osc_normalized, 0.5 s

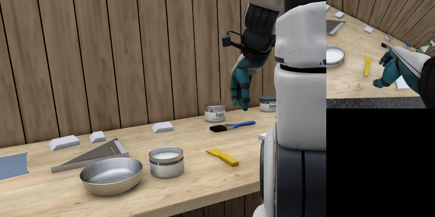R 424 -490 197, 4 3 -100, 43 -91 -1, 55, tips 15 12 125, 21 82 125, 4 82 125, -12 83 122. Camera 303 216 333, 44 -88 -19, -90 -43 -8

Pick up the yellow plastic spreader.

[0.094, -0.106, -0.087, -0.002, -0.021, -0.471, -0.16, 0.000, 0.000, 0.000, 0.000, 0.000, 0.000, 0.000, 0.000, 0.000, 0.000, 0.000, 0.000]
